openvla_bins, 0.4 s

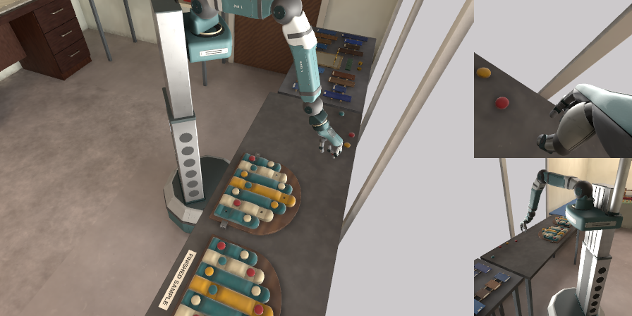R 384 -21 1259, -3 67 74, 82 44 -37, 23, tips 15 21 124, 15 73 125, 6 44 74. Base. Camera 997, 2 -67 -74

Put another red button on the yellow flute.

172 110 178 130 111 109 62 128 128 128 128 128 128 128 128 128 128 128 128
